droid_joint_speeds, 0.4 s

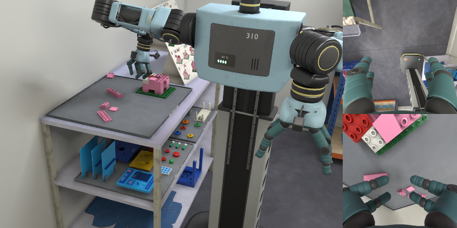R joints -41 100 -115 107 95 77 -69, -157 -527 110, 19 -13 -97, 52 85 -1, 35, tips 19 -26 110, 19 25 110, -19 26 110, -19 -25 110. L joints 106 48 -94 91 -79 98 -47, 504 236 311, 0 0 -100, 0 -100 0, 112, tips 19 66 131, 19 -66 131, -19 -66 131, -19 66 131. Torso joints 739. Base. Camera 1195 274 728, -81 -37 -45, -43 90 2

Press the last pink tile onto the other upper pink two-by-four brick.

[0.16, 0.43, 0.21, 0.05, -0.65, -0.37, -1.21, 0.69, 0.000, 0.000, 0.000, 0.000, 0.000, 0.000, 0.000, 0.000, 0.000, 0.000, 0.000, 0.000, 0.00, 0.00, 0.00, 0.00, 0.00, 0.00, 0.00, 0.00, 0.000, 0.000, 0.000, 0.000, 0.000, 0.000, 0.000, 0.000, 0.000, 0.000, 0.000, 0.000, 0.001, 0.000, 0.000, 0.000]
